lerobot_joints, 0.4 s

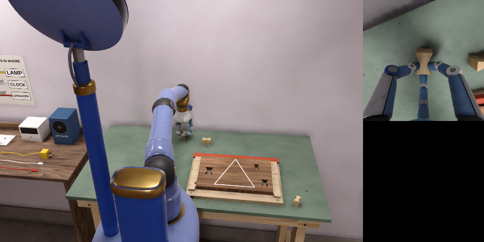R joints -11 75 -30 38 31 72 131, 708 29 34, 0 1 -100, -75 -67 -1, 17, tips 0 -16 146, 14 9 145, -14 8 145. Torso joints 586. Base. Camera -867 -246 1051, 85 15 -50, 16 -99 -3
{"j1.pos": -11.3, "j2.pos": 74.8, "j3.pos": -29.8, "j4.pos": 37.8, "j5.pos": 31.0, "j6.pos": 72.3, "j7.pos": 130.7, "grip.pos": 12, "thumb_x.pos": 0.0, "thumb_y.pos": -16.1, "thumb_z.pos": 145.5, "index_x.pos": 14.3, "index_y.pos": 9.0, "index_z.pos": 145.5, "middle_x.pos": -13.8, "middle_y.pos": 7.9, "middle_z.pos": 145.4, "t1.pos": 586.2, "forward.pos": 0.0, "left.pos": 0.0, "turn_left.pos": 0.0}

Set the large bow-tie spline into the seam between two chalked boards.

{"j1.pos": -11.3, "j2.pos": 72.6, "j3.pos": -30.0, "j4.pos": 37.7, "j5.pos": 30.5, "j6.pos": 74.4, "j7.pos": 130.8, "grip.pos": 1, "thumb_x.pos": 0.0, "thumb_y.pos": 5.1, "thumb_z.pos": 133.8, "index_x.pos": -12.2, "index_y.pos": -6.7, "index_z.pos": 126.9, "middle_x.pos": 11.9, "middle_y.pos": -7.2, "middle_z.pos": 126.9, "t1.pos": 586.2, "forward.pos": 0.0, "left.pos": 0.0, "turn_left.pos": 0.0}
